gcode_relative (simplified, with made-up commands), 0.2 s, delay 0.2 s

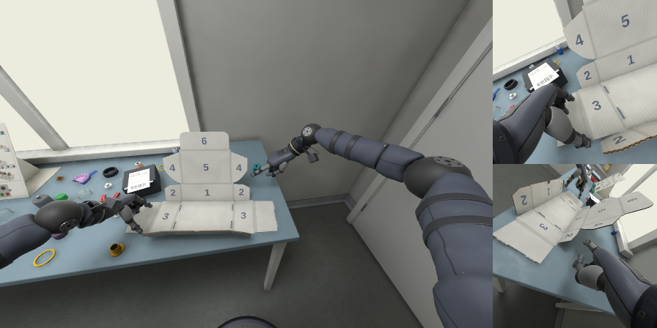R 604 -179 68, 0 0 -100, 10 99 0, 0, tips 30 83 87, 27 143 97, 5 41 64, -10 37 59, -22 38 55. L 486 311 44, 1 -31 -95, -100 -1 0, 58, tips 15 4 125, 15 -94 127, 6 -43 74, -10 -40 66, -22 -39 60. Base. Camera 134 -9 552, 76 -8 -65, -10 -99 0

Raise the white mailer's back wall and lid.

T1 G91 G1 X0.0 Y0.0 Z0.0 A0.0 B0.0 C0.0 S10.8
T1 M100 (thumb) -8.8 -47.8 19.8
T1 M100 (index) -10.2 -49.6 14.9
T1 M100 (middle) 1.0 2.1 9.0
T1 M100 (ring) 0.1 2.6 6.4
T1 M100 (little) 0.2 1.0 2.9
T2 G91 G1 X4.0 Y2.1 Z1.6 A3.4 B-2.0 C-3.8 S58.3
